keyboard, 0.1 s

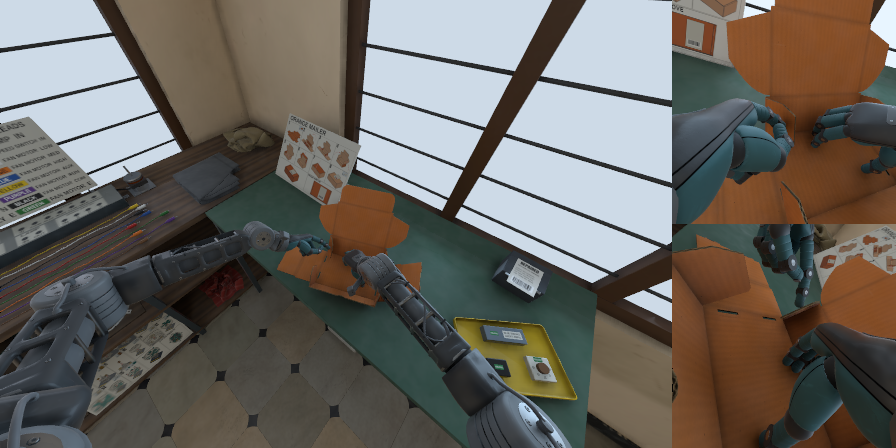R 63 709 376, 10 99 6, -48 -1 88, 80, tips 13 -1 124, 20 95 125, 4 94 125, -12 95 121. L -61 660 400, 57 71 -41, -36 -24 -90, 0, tips 33 -78 94, 28 -110 121, 5 -40 64, -10 -38 59. Base. Camera 726, 0 76 65, 100 0 0

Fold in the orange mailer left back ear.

R> x2 L> d12 f5 w5
